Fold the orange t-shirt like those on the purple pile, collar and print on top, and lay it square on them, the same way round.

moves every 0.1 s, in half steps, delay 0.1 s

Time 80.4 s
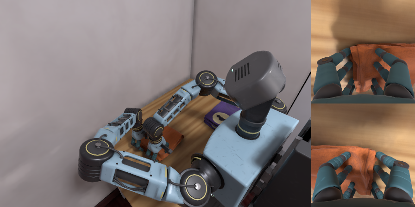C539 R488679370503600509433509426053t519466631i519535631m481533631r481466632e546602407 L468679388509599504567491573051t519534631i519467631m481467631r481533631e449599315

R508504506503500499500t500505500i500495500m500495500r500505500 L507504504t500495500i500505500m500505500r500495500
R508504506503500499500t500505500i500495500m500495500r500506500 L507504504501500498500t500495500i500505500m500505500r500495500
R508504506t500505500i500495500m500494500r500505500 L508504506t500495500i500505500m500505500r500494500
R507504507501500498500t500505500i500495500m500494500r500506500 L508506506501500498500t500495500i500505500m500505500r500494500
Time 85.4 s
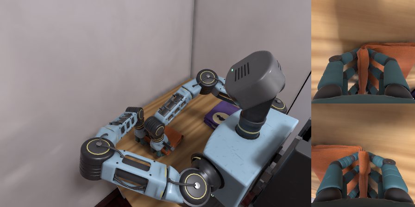C539 R491678374508599514434516427005t518489629i519509631m481508631r481488630e547601409 L471678392514599509566484573005t518511629i519490629m481491631r481511631e449600316

R504462501 L504462501498500503500
R504456501499500502500 L504456501
R504452501498500503500 L505452503496500502500
R503450502 L503450502
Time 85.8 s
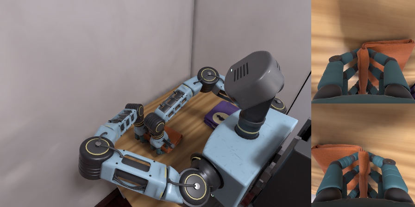C539 R492672374507599513433515427004t518489629i519509630m481508631r481488630e549598410 L472672392513599508567486573005t518511629i519490629m481491630r481511631e449597315

R503450502 L503450502
R504452501499500502500e512476501 L503452502499500502500
R504456501 L503456502499500502500
R506460502 L504460501
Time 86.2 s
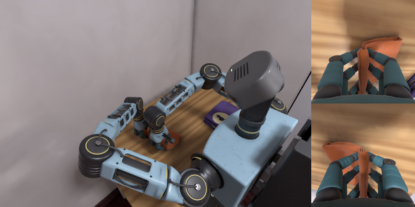C539 R492663375505599512433513427004t518489629i519509630m481508631r481488630e551594411 L472663393512599507567487574005t518511629i519490629m481491630r481511631e450595315

R504468501499500502500 L504466501497500501500e508482506
R503476499 L503474502
R503486499
L503492499499500502500
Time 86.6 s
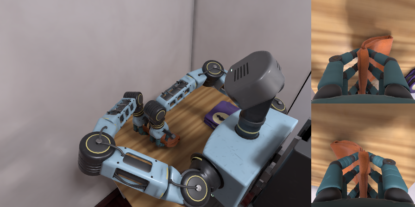C539 R492658375504599512433512426004t518489629i519509630m481508631r481488630e552592411 L472658393512599506567488574005t518511629i519490629m481491630r481511631e451592316

hold
hold
hold
hold
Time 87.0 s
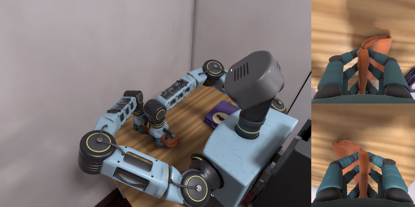C539 R492658375505599512433512427004t518489629i519509630m481508631r481488630e552592411 L472658393511599505567488574005t518511629i519490629m481491630r481511631e452592316

hold
hold
R503498499
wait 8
R503494499 L502494501
R503486499499498502500 L502486501
R503478499 L502478501499498502500
R503474499498498503500 L501474498498498503500
R501468498496498502500 L501470498498496503500
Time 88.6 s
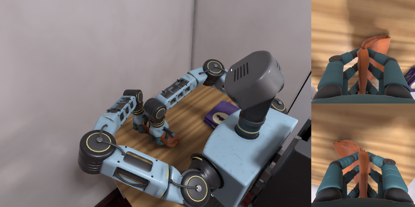C539 R492655375504599512434511426004t518489629i519509630m481508631r481488630e553591411 L472655393511599505566489574005t518511629i519490629m481491630r481511631e452591316

R500464500496496502500 L501466498496496502500
R500460500496496502500 L498460499496496502500
R500458500496496502500 L497458498495496504500
R499458502495496504500 L497456498497496505500
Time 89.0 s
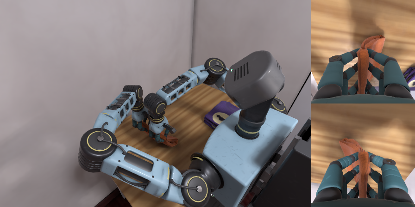C539 R492650375502600509435509424004t518489629i519509631m481508631r481488630e554590412 L471650393509599503565491576005t518511629i519490629m481491631r481511631e453589316

R499456502495494504500 L497456498497496505500
R498456503497494505500e512484501 L495454497497494505500
R498456503495494504500 L492456497494494506500
R498456503494490506500 L491456496492488504500
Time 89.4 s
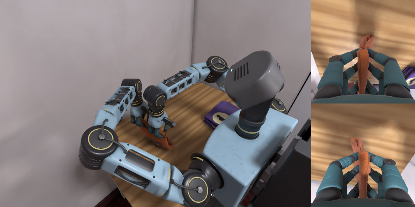C539 R491642375500600507437505422004t518489629i519509631m481508631r481488630e556587412 L470642392507600502563494578005t518511629i519490629m481491631r481511631e454586316

R498456506492482504500 L491458496491484506500
R496458509491478506500 L489458498491478506500
R495460511489476505500r500541467 L487460498490476508500e519476515
R492464512489476505500 L482462498489476505500e519478515
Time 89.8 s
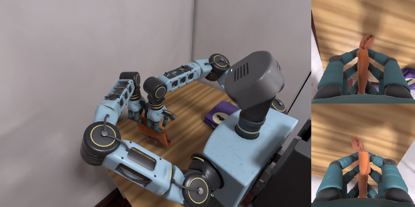C539 R490635376497600502445500416004t518489629i519509631m481508631r481489630e558587414 L468635392504600497555500583005t518511629i519490629m481491631r481511631e457583318

R491466513489478505500 L481466497489476505500
R490470515491478506500 L481468497491478506500
R492472516491480506500 L482470498491480506500
R492474516492480504500 L482474498491482506500
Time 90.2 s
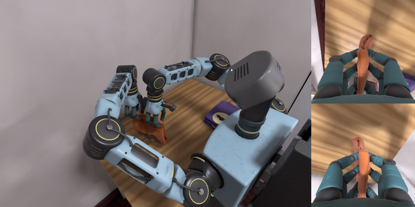C539 R487630379494600495457493410004t519489629i519509631m481508631r481489630e558588415 L464630391502600492543506590005t518511629i519490629m481491631r481511631e459580319

R492476516492482504500t500528483 L482476498492482504500
R491480513495484504500 L485480497492484504500
R492484512495488504500 L485484497495486504500
R496488509496490502500 L489488498495488504500
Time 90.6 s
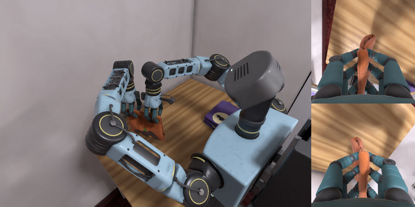C539 R485626381492599491466489407004t519489629i519509631m481508631r481489630e558588416 L461626391501599488534511593005t518511629i519490629m481491631r481511631e461579321

R497490508496492502500 L491490499
L496492499498494503500
R501496503499496502500
L501498498499498502500
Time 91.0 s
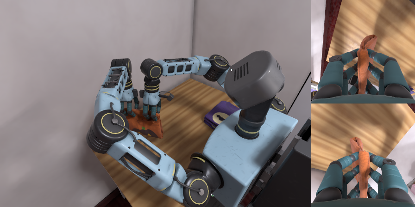C539 R484624382492599488470486406004t519489629i519509631m481508631r481489630e558589416 L459625390500599486530513595005t518511629i519490629m481491631r481511631e461579322

hold
hold
hold
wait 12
B497498494
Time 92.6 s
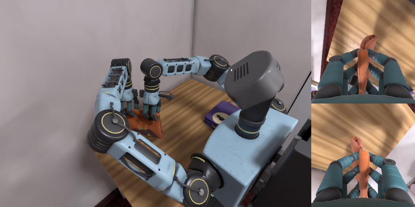C539 R484624383492599488471486405004t519489629i519509631m481508631r481489630e558589416 L459625390500599486530514595005t518511629i519490629m481491631r481511631e461579322

B491493483
B482486468
B474481454
B468476442
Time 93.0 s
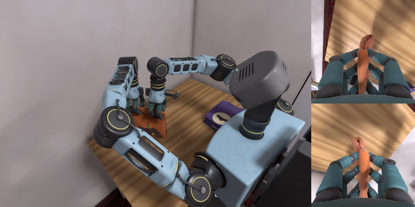C539 R497625387491599489463486408004t519489629i519509631m481508631r481489630e574589415 L472625397499599486537514592005t518511629i519490629m481491631r481511631e469579329

B463473434
B459471428
B457470424
B457470423
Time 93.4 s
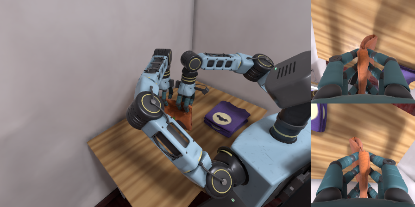C539 R531624395489599491445486417004t519489629i519509631m481508631r481489630e611589406 L509625409496599486555514582005t518511629i519490629m481491631r481511631e491579343

B459471426
B463474432
B468477441
B474481453
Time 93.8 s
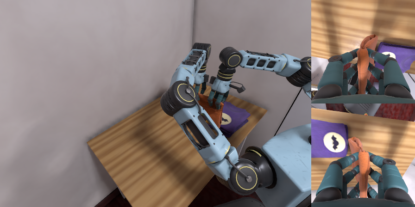C539 R564624395487599493430486430004t518489629i519509631m481508631r481489630e644589391 L546624414493599487570514570005t519511629i519490629m481491631r481511631e515579353

R497500498 B481486466
B490492481
hold
hold
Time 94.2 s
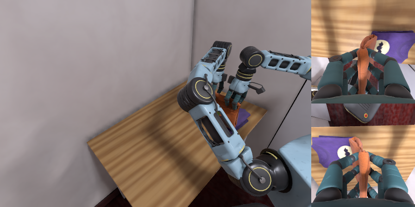C539 R575624394486599494426486434004t518489629i519509631m481508631r481489630e655589384 L558624414492599488574514565005t519511629i519490629m481491631r481511631e524579355

hold
hold
hold
hold
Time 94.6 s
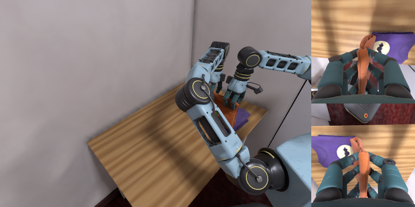C539 R574624394487599494426486434004t518489629i519509631m481508631r481489630e655589384 L557624414492599488574514565005t519511629i519490629m481491631r481511631e523579355

hold
hold
hold
hold
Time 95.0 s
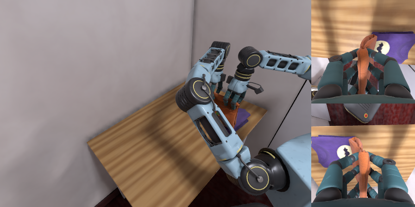C539 R574624394487599494426486434004t518489629i519509631m481508631r481489630e655589384 L557625414492599488574514565005t519511629i519490629m481491631r481511631e523579355

hold
hold
hold
hold
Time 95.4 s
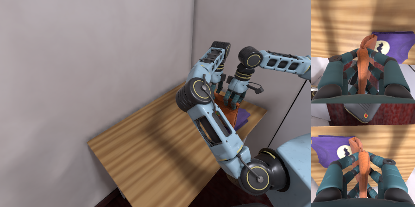C539 R574624394487599494426486434004t518489629i519509631m481508631r481489630e655589384 L557625414492599488574514565005t519511629i519490629m481491631r481511631e523579355

hold
hold
hold
hold
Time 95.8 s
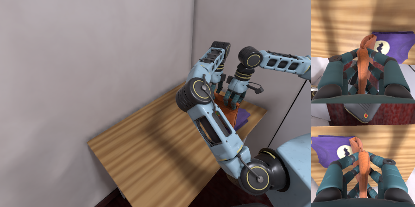C539 R574624394487599494426486434004t518489629i519509631m481508631r481489630e655589384 L557625414492599488574514565005t519511629i519490629m481491631r481511631e523579355

hold
hold
hold
hold
hold
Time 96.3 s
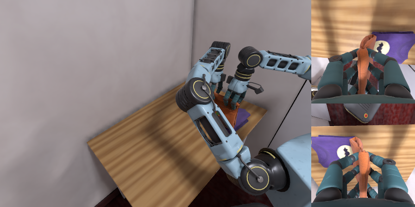C539 R574624394487599494426486434004t518489629i519509631m481508631r481489630e655589384 L557625414492599488574514565005t519511629i519490629m481491631r481511631e523579355

hold
hold
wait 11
R497502493 L497500493
R491504489 L491504489
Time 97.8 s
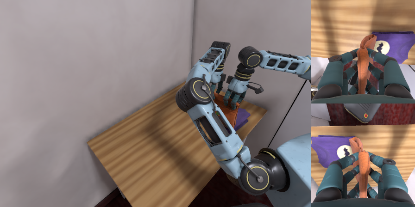C539 R574624394487599494426486434004t518489629i519509631m481508631r481489630e655589384 L557625414492599488574514565005t519511629i519490629m481491631r481511631e523579355

R486506486 L487506484
R484508484 L485508483
R487508484 L487508484
R488510485501502498500 L487508487501502498500
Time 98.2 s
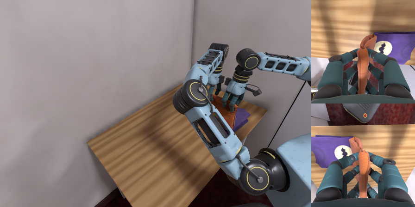C539 R571626392487599494426486434004t518489629i519509631m481508631r481489630e652589383 L554626411492599488574514565005t519511629i519490629m481491631r481511631e520579352

R490510486 L489510488
R489512488 L491510489
R492512490 L491512489
R494514491 L494512491
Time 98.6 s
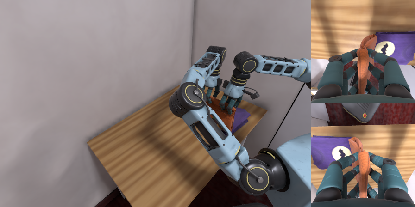C539 R569628390488599495425487435004t518489629i519509631m481508631r481489630e650590383 L552628410493599489575513565005t519511629i519490629m481491630r481511631e517580351

R497516493500502500500 L497514493
R499518497 L501516496501500498500
R504520501501502498500 L504520501
R509522504 L509524504
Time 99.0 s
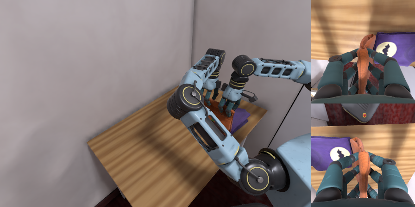C539 R569631389488599495425488435004t518489629i519509631m481508631r481489630e650591383 L552631409494599489575512565005t519511629i519490629m481491630r481511631e515582350

R514522507503500499500 L513524509
R518522512 L517522511501500498500
R520516513503500499500 L520516513
R520512513 L520510513
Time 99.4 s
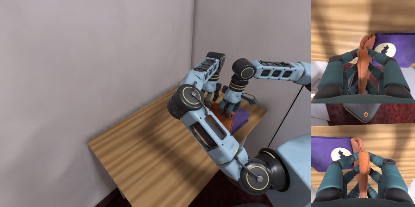C539 R571635391489599496425489435004t518489629i519509631m481508631r481489630e653593385 L554635411495599489575511565005t519511629i519490629m481491630r481511631e516583352

R522506515501500498500 L522504515503502499500
R523502516501502498500e515496503 L523502516504502498500
R527500518502502497500 L527502518
R528500519 L528500519502500497500
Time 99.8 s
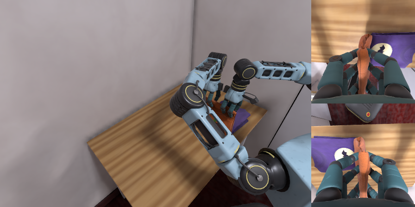C539 R574636394490599497425490435004t518489629i519509631m481508631r481489630e655593386 L557636414495599491576510565005t519511629i519490629m481491630r481511631e519583355

R530500520 L529500522
R530500523501500498500 L529500522e530498520
R530500523 L529500522501500498500
R529500522502500497500 L530500520
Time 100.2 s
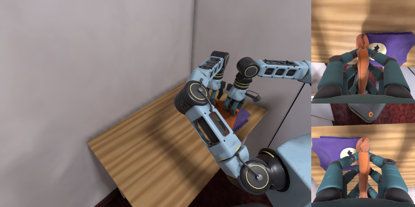C539 R579636398491600498425492435004t518489629i519509631m481508631r481489630e659593387 L562636418497600491575508565005t519511629i519490629m481491630r481511631e523583358

R530502520 L530502520503500499500
R528504519 L530504520
R528506519 L527506521
R527508521499500502500 L528508519
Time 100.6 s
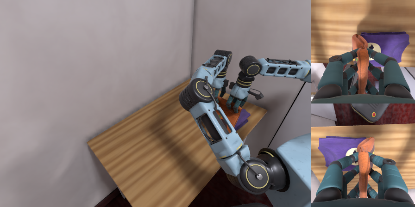C539 R584637402492600499425493435004t518489629i519509631m481508631r481489630e663594388 L567637422497600492575508565005t519511629i519490629m481491630r481511631e528584361

R527510521 L527510521
R527512521 L527512521499500502500
R527514518499502502500 L527514518
R527516518 L525516517
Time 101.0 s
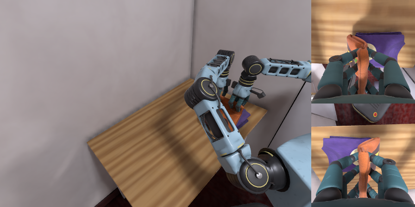C539 R588639406491600498425492435004t518489629i519509631m481508631r481489630e667595389 L571639426496600491575509565005t519511629i519490629m481491630r481511631e533586365

R527518518 L525516517499502502500
R525518517499500502500e521508505 L524518518
R522518517 L522516517
R520516516499500502500 L522518515
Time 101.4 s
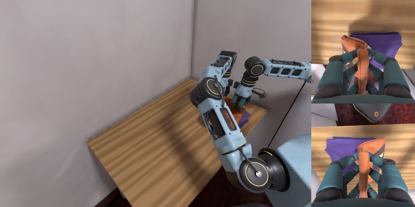C539 R592642409490599497425490435004t518489629i519509631m481508631r481489630e671597390 L575642429496599490575510565005t519511629i519490629m481491630r481511631e538588368

R520516513499500502500 L520516513501500503500
R520516513 L518516512
R518516512499500502500 L518516512499500502500
R517518511 L517518511499500502500
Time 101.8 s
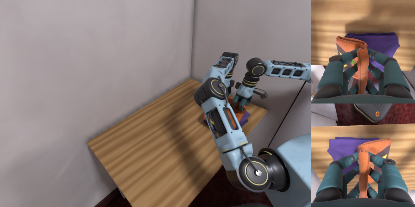C539 R595645412489599496425489435004t518489629i519509631m481508631r481489630e674599391 L578645432494599490575511565005t519511629i519490629m481491630r481511631e542590371

R515518510499502502500 L515518510
R515518510499502502500 L513518509499500502500
R513518509 L513518509
R513516509499500502500 L512518508499500502500
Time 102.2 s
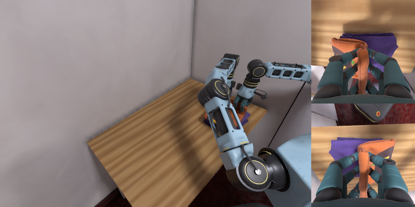C539 R597649414488599496425488435004t518489629i519509631m481508631r481489630e676601391 L580648434494599489575512565005t519511629i519490629m481491630r481511631e546593373

R512516508499500502500 L512518508
R512516508 L510516507
R511516505 L511516505
R509516504499500502500 L509514504499500502500
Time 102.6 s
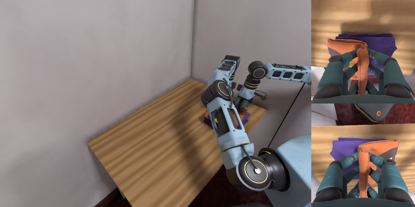C539 R599652416487599495425487435004t518489629i519509631m481508631r481489630e678603392 L582652436493599488575513565005t519511629i519490629m481491630r481511631e549596374

R509514504 L508514503
R507512504 L508512503
R505508503
hold
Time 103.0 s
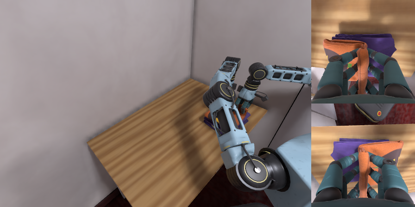C539 R601654417487599495425486435004t518489629i519509631m481508631r481489630e679604392 L583654437493599488575514565005t519511629i519490629m481491630r481511631e552598375

L499500497
L499500497
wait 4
L498498496
R499498497
hold
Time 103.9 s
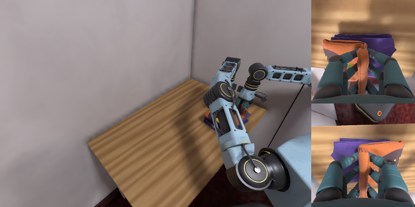C539 R601654417487599495425486435004t518489629i519509631m481508631r481489630e679604392 L583654437493599488575514565005t519511629i519490629m481491630r481511631e551598375

hold
R499500497
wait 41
Re496492499
Re497472493
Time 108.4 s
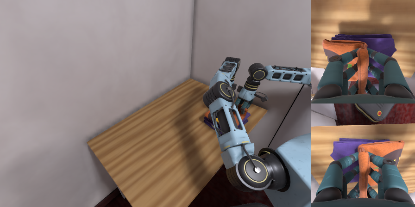C539 R600654417487599495425486435004t518489629i519509631m481508631r481489630e679604392 L583654437493599488575514565005t519511629i519490629m481491630r481511631e551598375

Re493452488
Re491440482
Re487440479
hold
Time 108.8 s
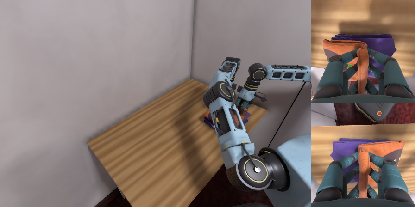C539 R600654416487599495425486435004t518489629i519509631m481508631r481489630e678595389 L583654437493599488575514565005t519511629i519490629m481491630r481511631e551598375

hold
hold
hold
hold
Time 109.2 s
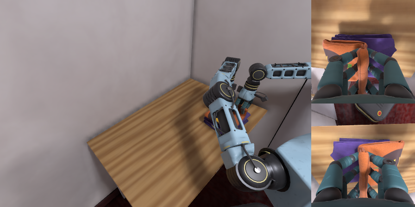C539 R600654417487599495425486435004t518489629i519509631m481508631r481489630e678593388 L583654437493599488575514565005t519511629i519490629m481491630r481511631e551598375

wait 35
R503500499 L503502499
R505502503 L505504503
R508506506501502498500 L508506506501502498500
R511508509e497498501 L510508507
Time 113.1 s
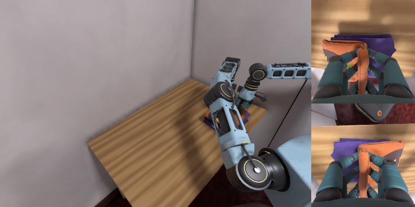C539 R601655417487599495425487435004t518489629i519509631m481508631r481489630e678593389 L584655437493599488575513565005t519511629i519490629m481491630r481511631e553599376

R512510511502502497500 L510512507502502497500
R512512511502500497500 L511514509504500498500
R512514508503500495500 L511514509504500498500
R512516508 L511514509505500496500
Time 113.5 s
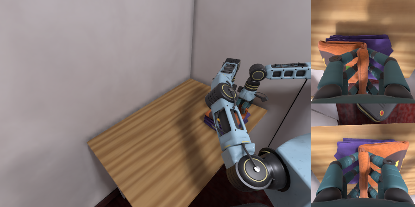C539 R603657419489599496425489435004t518489629i519509631m481508631r481489630e678593389 L586657439494599489575511565005t519511629i519490629m481491630r481511631e555600376

R510516507503500495500 L510516507
R510516507 L508516506503500495500
R507512504502502497500 L507514504
R507510504502502497500 L505510503504500498500
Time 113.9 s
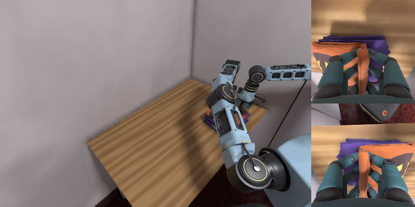C539 R605659421491600497425491435004t518489629i519509630m481508631r481489630e678594389 L587660441497600491575509565005t519511629i519490629m481491630r481511631e555602377

R503506502
hold
hold
hold
hold
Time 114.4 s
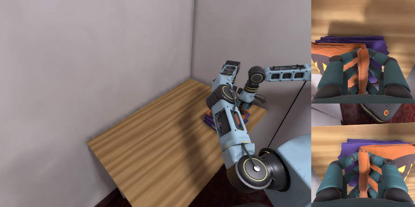C539 R605660421492600498424492435004t518489629i519509630m481508631r481489630e677594389 L588660441497600492575508565005t519511629i519490629m481491630r481511631e555602377

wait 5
R498500499502498501500t500526485i500462470m500461468r500538471 L498500499499500497500t499476486i500536473m500538470r500459469
R498498499503498499500t500511494i500479486m500479485r500522487 Lt499490495i500520489m500520487r500477486
R497498498t501491501i500507499m500507498r500495499 L497498498501502496500t500509501i500493500m500493499r500505498
R498496496504500498500t501483502i500520501m500521500r500483501 L498496496502502497500t500517502i500481502m500480501r500518500e493488496
Rt501482502i500522501m500523501r500480501 L498494496t500518502i500479502m500478501r500520500e495490497
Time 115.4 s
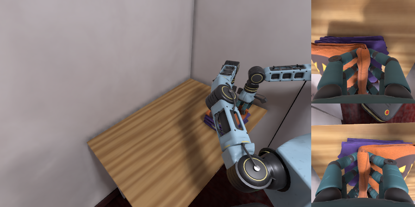C539 R605660421492600499425494434018t519480630i519515630m481514630r481484630e677594389 L587660441499600492576506565020t519520630i519484630m481485630r481517630e554602377

R499494497504500498500t500487501i500521501m500522501r500483501 L499494497504500498500t500514501i500481501m500481501r500517501
R503496499502500497500t500496500i500511500m500511500r500493500 L503496499t500504500i500492500m500493500r500506500
R505498503502500497500t500501500i500502500m500501500r500499500 L504498501503500495500t500499500i500499500m500499500
R507498504503500495500t500505499i500492499m500492499r500507499 L506498502503500495500t500494499i500509499m500509499r500492499
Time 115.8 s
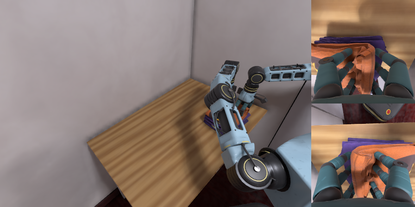C539 R605659421494600501425496434048t519469631i519533631m481533631r481469631e677593389 L588659442500600494576504565046t519531631i519468631m481469631r481531631e553601376

R508498503505500496500t500513497i500478496m500479496r500520496 L506498502503500495500t500487497i500522495m500521495r500479495
R506498502505500496500t500520494i500468490m500469490r500530490 L506498502503500495500t500480494i500532489m500532489r500468489
R506500502505500496500t500515495i500476492m500476492r500523492 L505500503505500496500t500486496i500521493m500521493r500479493
R507500504503500495500t500507499i500490498m500490498r500510498 L505500503505500496500t500493499i500508498m500508498r500492498
